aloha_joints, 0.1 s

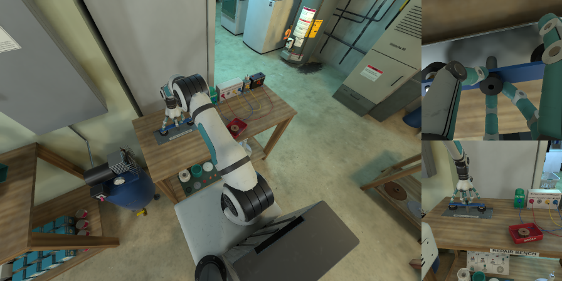R joints -3 62 68 0 50 157, 726 34 930, 0 0 -100, -90 -43 0, 26, tips 0 -21 147, 90 -29 145, 13 17 146, -12 17 146, -93 -30 144. Torso joints 812. Camera 7 154 1746, 49 -26 -83, -47 -88 0
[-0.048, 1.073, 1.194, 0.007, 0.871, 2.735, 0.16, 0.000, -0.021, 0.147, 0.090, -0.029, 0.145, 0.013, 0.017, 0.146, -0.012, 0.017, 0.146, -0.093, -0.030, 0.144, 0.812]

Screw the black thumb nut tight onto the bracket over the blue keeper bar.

[-0.048, 1.076, 1.189, 0.005, 0.873, 2.955, 0.17, 0.000, -0.022, 0.146, 0.088, -0.029, 0.144, 0.013, 0.018, 0.146, -0.012, 0.017, 0.146, -0.093, -0.030, 0.145, 0.812]
